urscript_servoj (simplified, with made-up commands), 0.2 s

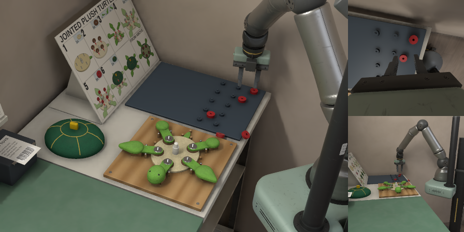R joints -33 28 -35 114 20 42 18, 507 28 60, 4 -4 -100, -52 -86 1, 40. Torso joints 454. Base. Camera -821 904 1104, 72 -34 -61, -38 -92 6
servoj([-0.5730, 0.4866, -0.6043, 1.9847, 0.3422, 0.7364, 0.3209])
rq_move(163)
set_torso([0.454])
set_base([0.000, 0.000, 0.0000])

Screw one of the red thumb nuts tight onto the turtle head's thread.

servoj([-0.5037, 0.5356, -0.6202, 1.9451, 0.3887, 0.7353, 0.3558])
set_base([0.000, 0.000, -0.0002])
